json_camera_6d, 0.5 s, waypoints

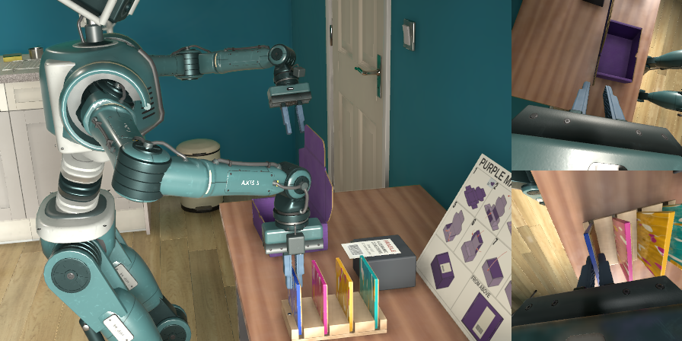R 75 216 1401, 5 95 32, 99 -9 11, 9. L 107 -113 1946, 16 97 -19, -98 13 -16, 26. Base. Camera 1520, -5 -95 -32
{"right": {"position": [0.075, 0.216, 1.401], "rotation": [-0.133, -0.314, 0.940, 0.990, -0.089, 0.110], "gripper": 0.009}, "left": {"position": [0.107, -0.113, 1.946], "rotation": [0.135, -0.210, -0.968, -0.977, 0.133, -0.165], "gripper": 0.026}, "base": [0.000, 0.000, 0.000]}

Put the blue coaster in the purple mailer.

{"right": {"position": [0.064, 0.113, 1.428], "rotation": [-0.100, -0.325, 0.941, 0.994, -0.066, 0.083], "gripper": 0.000}, "left": {"position": [0.107, -0.113, 1.946], "rotation": [0.134, -0.210, -0.968, -0.977, 0.134, -0.165], "gripper": 0.026}, "base": [0.000, 0.000, 0.000]}
